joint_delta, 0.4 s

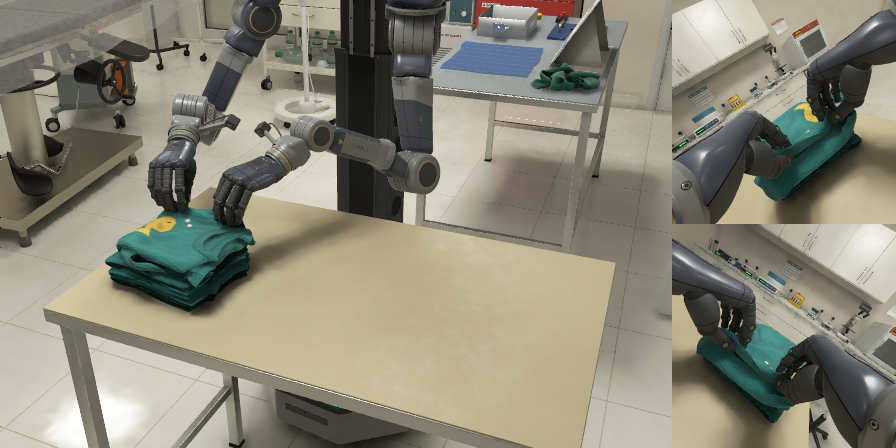R joints 37 32 -63 99 21 -48 18, 579 -47 97, 38 29 -88, 84 29 46, 1, tips 16 43 122, 21 58 125, 4 58 124, -12 55 121, -28 57 109. L joints 21 19 -42 103 6 -50 16, 570 50 94, 44 -24 -87, -86 18 -48, 1, tips 15 -40 124, 21 -57 126, 4 -56 125, -12 -51 122, -28 -52 109. Torso joints 516. Base. Camera 1521 869 729, -76 -45 -47, -51 86 -1

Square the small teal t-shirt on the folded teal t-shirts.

R535446481521468558467499t500506498i500494498m500498499r500500500l500500500 L515446494521469565471499t501486495i500508497m500503499r500500500l500500500 B500500500
